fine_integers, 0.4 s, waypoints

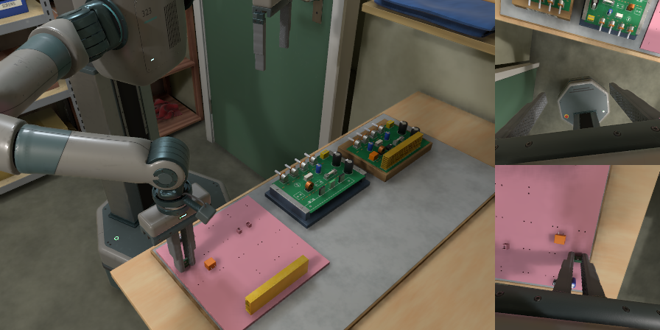R 517 -508 36, 0 0 -100, -36 -93 0, 15. L 472 -2 265, 0 0 -100, 0 -100 0, 128. Base. Camera 909 -940 753, -37 67 -64, 88 47 -2
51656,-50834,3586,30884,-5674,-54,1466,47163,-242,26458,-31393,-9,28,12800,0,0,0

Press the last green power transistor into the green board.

51656,-50869,4176,30885,-5669,-55,0,47149,-247,26462,-31391,-8,24,12800,-3,-5,-1
